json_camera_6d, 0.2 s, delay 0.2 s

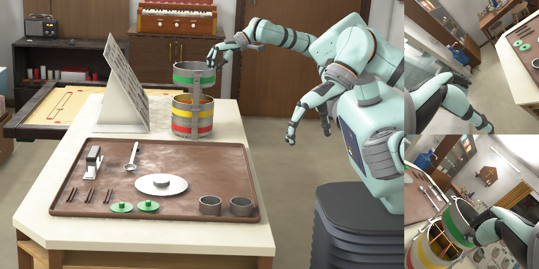R 41 -218 1931, -40 90 17, -87 -32 -37, 0, tips 12 34 104, 19 44 106, 4 46 105. L 215 1 1169, -5 95 32, 85 -13 51, 81, tips 13 10 103, 18 -89 104, 3 -90 105. Base. Camera 640, 5 -94 -33
{"right": {"position": [0.041, -0.218, 1.931], "rotation": [0.281, 0.301, -0.911, -0.872, -0.316, -0.373], "gripper": 0.000, "thumb": [0.012, 0.034, 0.104], "index": [0.019, 0.044, 0.106], "middle": [0.004, 0.046, 0.105]}, "left": {"position": [0.215, 0.001, 1.169], "rotation": [-0.521, -0.298, 0.800, 0.853, -0.129, 0.507], "gripper": 0.081, "thumb": [0.013, 0.010, 0.103], "index": [0.018, -0.089, 0.104], "middle": [0.003, -0.090, 0.105]}, "base": [0.000, 0.000, 0.000]}

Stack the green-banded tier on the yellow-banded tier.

{"right": {"position": [0.041, -0.207, 1.935], "rotation": [0.281, 0.301, -0.911, -0.871, -0.319, -0.374], "gripper": 0.000, "thumb": [0.014, 0.054, 0.095], "index": [0.017, 0.034, 0.101], "middle": [0.004, 0.036, 0.099]}, "left": {"position": [0.215, 0.001, 1.169], "rotation": [-0.521, -0.298, 0.800, 0.852, -0.129, 0.507], "gripper": 0.081, "thumb": [0.013, 0.010, 0.103], "index": [0.018, -0.089, 0.104], "middle": [0.003, -0.090, 0.105]}, "base": [0.000, 0.000, 0.000]}
